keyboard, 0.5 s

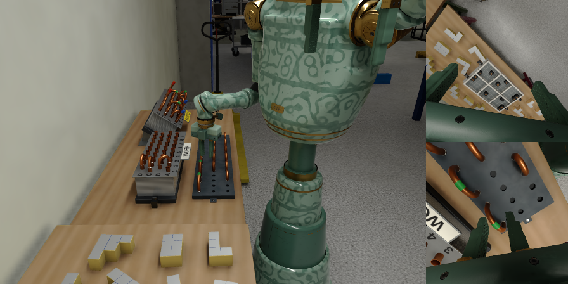R -35 595 1140, 0 100 0, 91 0 -42, 27. L 194 90 507, 0 100 0, 54 0 -84, 110. Base. Camera 727, -1 43 90, 100 2 0

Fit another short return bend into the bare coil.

R> d69 f55 w22 q19
